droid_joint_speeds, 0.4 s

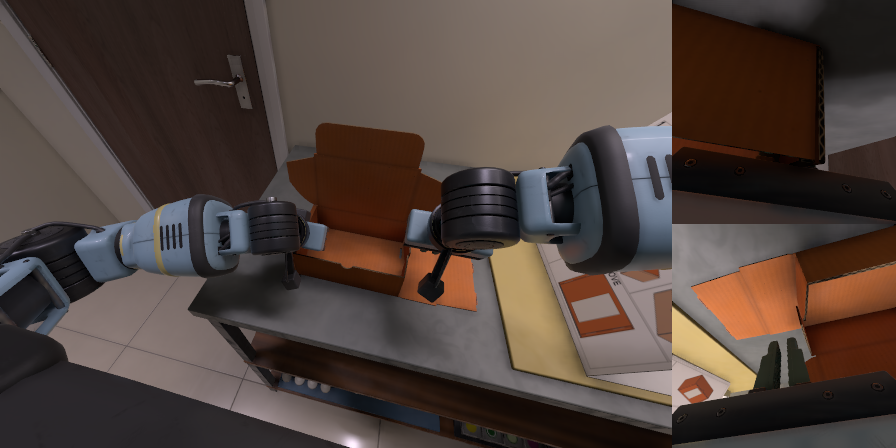R joints 137 25 -113 116 69 -71 98, 517 -82 920, 48 -1 -88, 2 100 -1, 10. L joints 88 41 -74 119 31 -86 72, 549 164 848, 62 1 -78, 0 100 1, 10. Torso joints 384. Base. Head 13 47. Camera 199 19 1287, 66 16 -73, 23 -97 0

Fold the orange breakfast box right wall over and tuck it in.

[0.00, 0.73, -0.32, 0.38, -0.74, 0.20, -0.08, 1.00, -0.01, 0.00, 0.00, -0.01, 0.00, 0.01, 0.00, 0.93, 0.002, 0.000, 0.000, 0.000, 0.00, 0.00]
